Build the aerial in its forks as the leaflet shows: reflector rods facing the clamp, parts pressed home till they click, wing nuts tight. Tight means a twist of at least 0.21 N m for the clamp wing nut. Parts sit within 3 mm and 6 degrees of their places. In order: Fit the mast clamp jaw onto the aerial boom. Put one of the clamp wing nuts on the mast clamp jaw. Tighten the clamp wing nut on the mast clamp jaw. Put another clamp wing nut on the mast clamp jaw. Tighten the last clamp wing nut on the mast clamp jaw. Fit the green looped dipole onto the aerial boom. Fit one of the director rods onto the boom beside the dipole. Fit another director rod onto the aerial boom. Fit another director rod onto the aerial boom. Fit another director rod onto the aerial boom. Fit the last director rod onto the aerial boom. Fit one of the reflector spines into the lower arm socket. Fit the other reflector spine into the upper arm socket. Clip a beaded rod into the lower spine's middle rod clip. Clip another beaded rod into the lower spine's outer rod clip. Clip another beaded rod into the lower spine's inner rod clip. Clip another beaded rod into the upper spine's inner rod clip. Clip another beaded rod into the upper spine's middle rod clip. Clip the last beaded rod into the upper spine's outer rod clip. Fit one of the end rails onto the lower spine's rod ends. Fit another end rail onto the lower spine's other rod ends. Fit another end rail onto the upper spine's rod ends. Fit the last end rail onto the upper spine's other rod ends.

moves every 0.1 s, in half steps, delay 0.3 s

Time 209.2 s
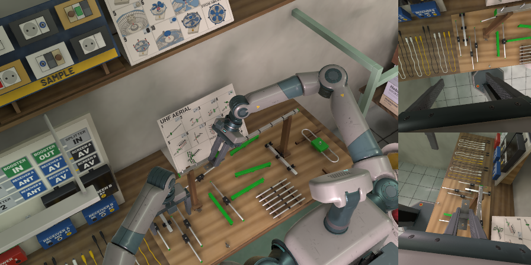C550 R489830488459587471443500582025e603759521 L454824421500600499585500553128e424773343

R437518505501506502500
R471512504
hold
hold
R503498501
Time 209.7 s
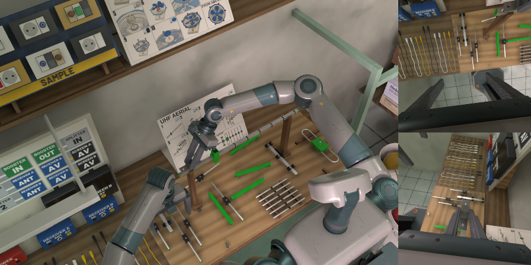C550 R466832487458587473447501585025e580763513 L454824421500600499585500553128e424773344

hold
hold
R504498498
hold
hold
